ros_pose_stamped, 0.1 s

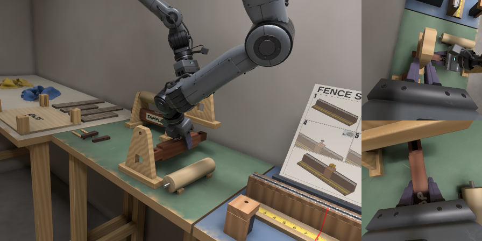R 377 -111 57, 53 -14 -84, -26 -97 0, 34. L 469 -95 227, -13 -46 -88, -97 26 0, 18. Base. Camera -481 -428 418, 89 35 -29, 39 -91 10
right_pose: {position: {x: 0.3765, y: -0.1111, z: 0.0575}, orientation: {x: 0.951, y: -0.125, z: 0.281, w: 0.036}}
right_gripper: {position: 0.0341}
left_pose: {position: {x: 0.4686, y: -0.0949, z: 0.2271}, orientation: {x: 0.590, y: -0.770, z: 0.147, w: 0.195}}
left_gripper: {position: 0.0176}
base: {forward: 0.0000, left: 0.0000, turn_left: 0.000}

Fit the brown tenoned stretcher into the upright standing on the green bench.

right_pose: {position: {x: 0.3707, y: -0.1094, z: 0.0585}, orientation: {x: 0.951, y: -0.125, z: 0.280, w: 0.036}}
right_gripper: {position: 0.0000}
left_pose: {position: {x: 0.4689, y: -0.0949, z: 0.2277}, orientation: {x: 0.590, y: -0.769, z: 0.148, w: 0.196}}
left_gripper: {position: 0.0004}
